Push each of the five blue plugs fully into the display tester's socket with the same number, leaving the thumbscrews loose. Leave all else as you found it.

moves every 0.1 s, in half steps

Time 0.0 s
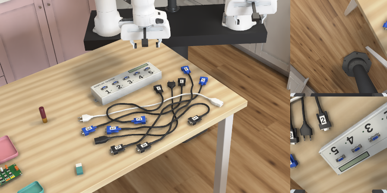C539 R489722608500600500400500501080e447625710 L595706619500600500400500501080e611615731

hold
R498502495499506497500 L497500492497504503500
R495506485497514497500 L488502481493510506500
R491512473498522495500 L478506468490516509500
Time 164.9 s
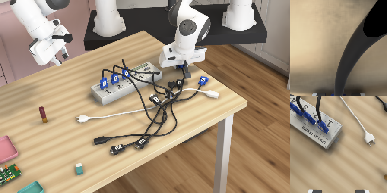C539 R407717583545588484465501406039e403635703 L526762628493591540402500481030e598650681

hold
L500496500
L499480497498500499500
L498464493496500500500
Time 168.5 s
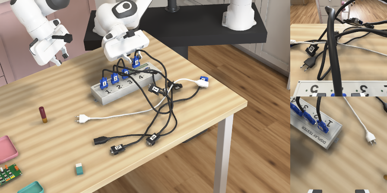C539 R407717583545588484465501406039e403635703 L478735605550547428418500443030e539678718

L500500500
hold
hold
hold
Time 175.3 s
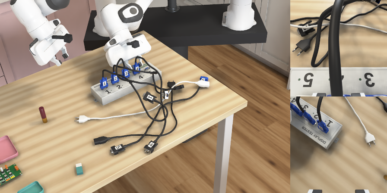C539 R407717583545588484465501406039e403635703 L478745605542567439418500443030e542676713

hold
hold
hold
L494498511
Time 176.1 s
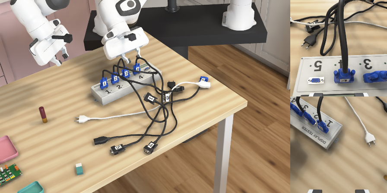C539 R407717583545588484465501406039e403635703 L476739614541568439415504447037e542667719

L530466545523520490500
L536478530524522488500
L539480521524524488500
L540484517526524488500
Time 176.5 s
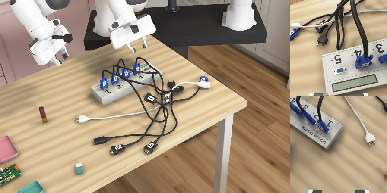C539 R407717583545588484465501406039e403635703 L483733622537574444408520465037e549651723

L545488511525524490500
L547492507523526490500
L545494504523526490500
L545496500522526491500
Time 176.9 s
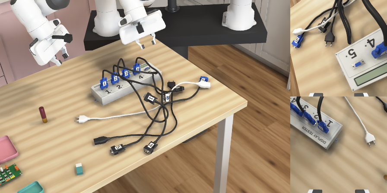C539 R407717583545588484465501406039e403635703 L493731624533581451406532490037e557641722

L548498497522526493500
L547500494522526493500
L545502494522526493500
L545504489520528493510
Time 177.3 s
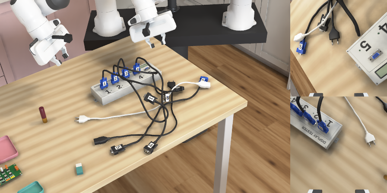C539 R407717583545588484465501406039e403635703 L502731624528586458408537513037e565635720

L544506486519528494500
L542508486519528494500
L542510484518530496500
L541510483518530496500
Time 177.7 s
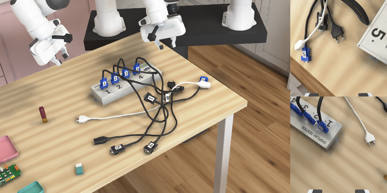C539 R407717583545588484465501406039e403635703 L513733620523591466417537542047e572632716

L539512481518530496500
L537512480518530498500
L538514478518530498500
L535514475518530498500
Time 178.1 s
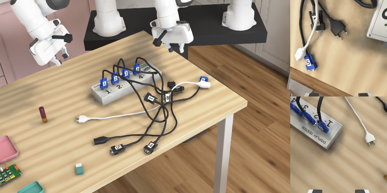C539 R407717583545588484465501406039e403635703 L521735616518595474431531566047e576632712

L533514474517530500500
L535516475515532501500
L535516475515532501500
L531516473515532501500
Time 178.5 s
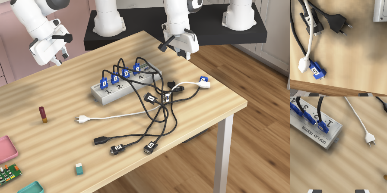C539 R407717583545588484465501406039e403635703 L529739610512598482451522584047e580633706

L530516471514532503500
L530516471514532503500
L530518471514532503500
L528518472513532505500e510516474
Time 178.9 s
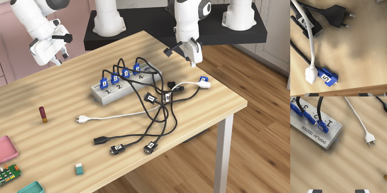C539 R407717583545588484465501406039e403635703 L535742604508599490471512595047e584636699

L528520470511532506500
L529522464511532506500
L534530455511530506500
L534534455507522505500
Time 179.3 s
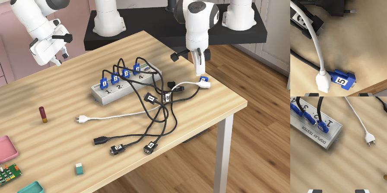C539 R407717583545588484465501406039e403635703 L541747597502600498496502600047e586642691

L529530462503510503500
L515518476
L508508490
L501500498
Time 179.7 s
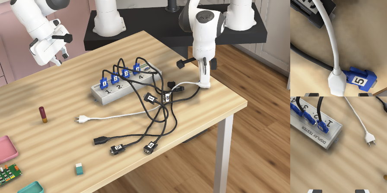C539 R407717583545588484465501406039e403635703 L546753590500600501504499600047e588646687

hold
L500500500
L494506500500500500481
L481514499
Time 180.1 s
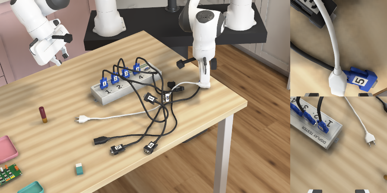C539 R407717583545588484465501406039e403635703 L546753589500600500504500600047e588647687

L468522501500498500500
L461526500
L468524499
L487524500
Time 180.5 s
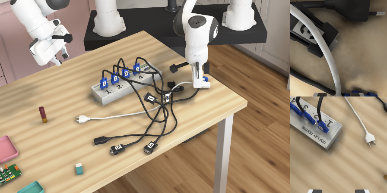C539 R407717583545588484465501406039e403635703 L539758590500600500503500600028e584651684

L498516499
R500500500
hold
L500500500500500500472
hold
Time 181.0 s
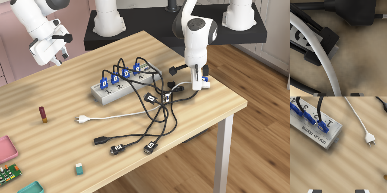C539 R407717583545588484465501406039e403635703 L538760589500600500503500600028e584653684

hold
hold
hold
hold
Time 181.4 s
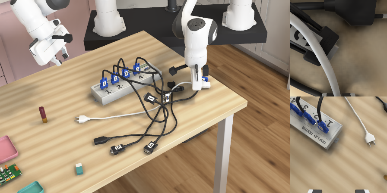C539 R407717583545588484465501406039e403635703 L538760589500600500503500600008e584653684

L499498502500498500500
L498488506500492500500
L493478512498486499500
L491476514498476499500
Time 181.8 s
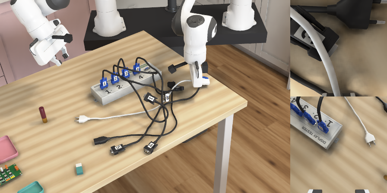C539 R407717583545588484465501406039e403635703 L537757591500600499494501600008e583650685

L490484515500468500500
L488490515502466501500
L485492518500466500500
L484496520501464498500
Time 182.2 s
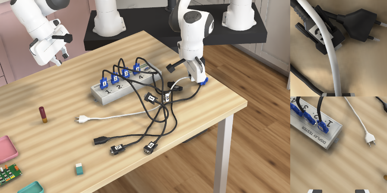C539 R407717583545588484465501406039e403635703 L535755595500600500467500594008e581648689

L481500521501464498500
L482504519500464500500
L482508519500466500500
L480510518500466500500
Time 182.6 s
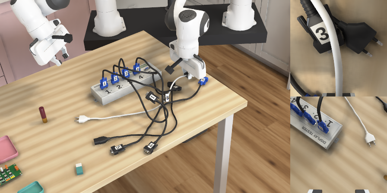C539 R407717583545588484465501406039e403635703 L531756599500600500442500581008e578647691

L481512516500464500500
L484514515500464500500
L484516513500464500500
L482516513500466500500
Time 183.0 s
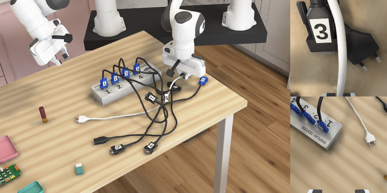C539 R407717583545588484465501406039e403635703 L527759603500600500421500561008e575648693

L483516511500468500500
L486518510500476500500
L486520508500484500520
L492514505500492500500
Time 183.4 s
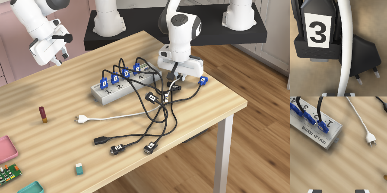C539 R407717583545588484465501406039e403635703 L523763605500600500411500547008e572650693

hold
R500500500 L500502500
hold
hold
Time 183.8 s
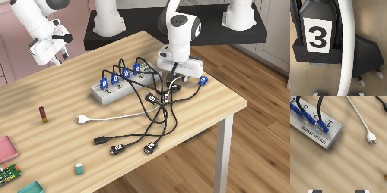C539 R407717583545588484465501406039e403635703 L523763605500600500411500547028e571650693

R500500500 L500496500
L503478499e498490510
L510460497503498499500
L522454491515496495500
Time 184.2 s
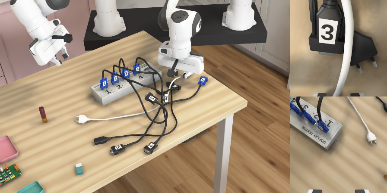C539 R407717583545588484465501406039e403635703 L525757604501600502411500546028e572648695

L542464484526496488519
L556476476531496486500
L562488476533496487500
L563500475531494486500
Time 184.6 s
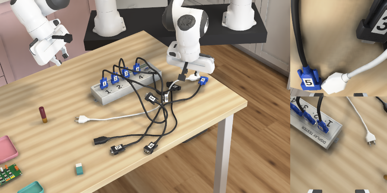C539 R407717583545588484465501406039e403635703 L537753599510596525410499543046e575652689

L560508478529494485500
L548510482521498491500
R500500500 L538512484513498494500
L520506493
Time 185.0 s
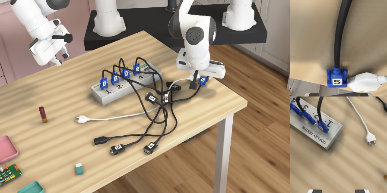C539 R407717583544588484465501406039e403635703 L546754595515591537408499540047e578663681

L505504498
hold
hold
L499506497499502497493
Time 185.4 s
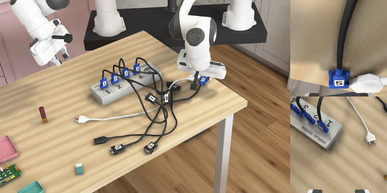C539 R407717583545588484465501406039e403635703 L547755595516591538409499540047e578663680

L498512495
L495522492
L497526490
L497526497
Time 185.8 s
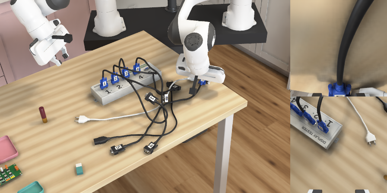C539 R407717583545588484465501406039e403635703 L546759594517591537409500541040e577668679

L501522503
L503516508
L503510508
L502504507
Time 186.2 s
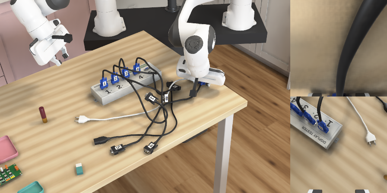C539 R407717583545588484465501406039e403635703 L546763595517591537409500541040e577668679

L502502505
hold
hold
L500502500500502500460
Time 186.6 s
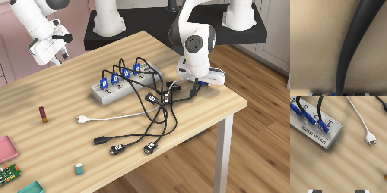C539 R407717583545588484465501406039e403635703 L547763595517591537409500541040e577667679

hold
hold
hold
hold
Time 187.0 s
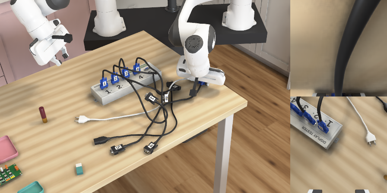C539 R407717583545588484465501406039e403635703 L547763595517591537409500542030e577667679

hold
L502498501
L509484504
L517466506496498499500
L519454507485496501500
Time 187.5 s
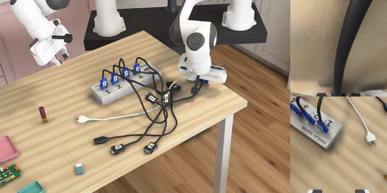C539 R407717583545588484465501406039e403635703 L549759596517592536409501541030e578663681

L515452510476496502500
L511454511468494501500
L505460510465490502500
L500464513464490504500
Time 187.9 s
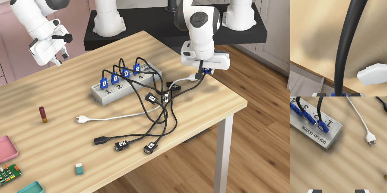C539 R407717583545588484465501406039e403635703 L551750598514598516407508535030e579645692

L497464514464490506500
L492464514464488506500
L490464515466486504500
L485466516468484505500
